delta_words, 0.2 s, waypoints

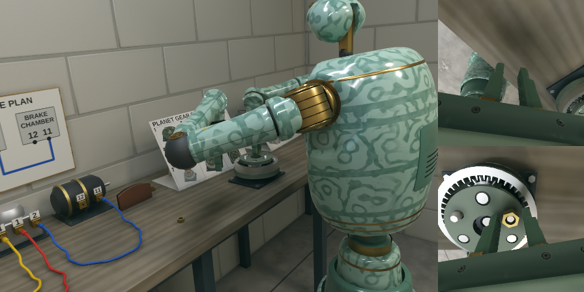R 118 446 1443, 1 100 2, 47 -2 88, 34. L -34 400 1139, 0 100 1, 12 -1 99, 22. Base. Camera 557, -2 28 96, 100 9 0

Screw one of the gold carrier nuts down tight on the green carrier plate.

R right 0 ccw 50 L right 1 B500500500
